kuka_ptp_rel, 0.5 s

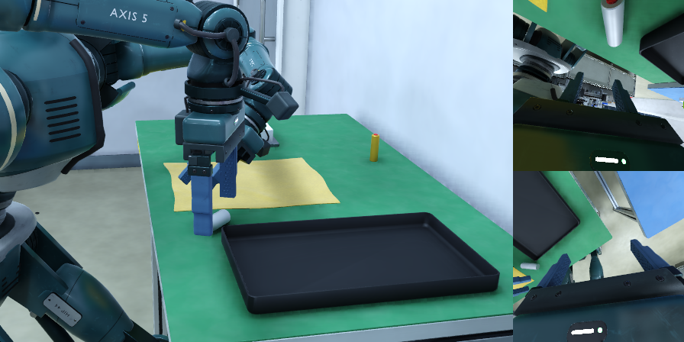R joints -32 136 40 107 126 -77 41, 421 -250 180, 1 0 -100, 1 -100 0, 110. L joints 94 44 -98 113 -43 66 -76, 309 44 95, -49 -55 -67, 74 -67 0, 54. Torso joints 296. Base. Camera 608 -970 487, -18 93 -33, 98 20 2

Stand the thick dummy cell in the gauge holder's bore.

R: PTP_REL {A1 0.11, A2 0.05, A3 0.04, A4 0.13, A5 0.03, A6 -0.01, A7 0.15}
L: PTP_REL {A1 -0.03, A2 0.12, A3 0.00, A4 0.17, A5 -0.06, A6 -0.08, A7 -0.01}
SET_base({forward 45.5, left -49.6, turn_left 14.83})
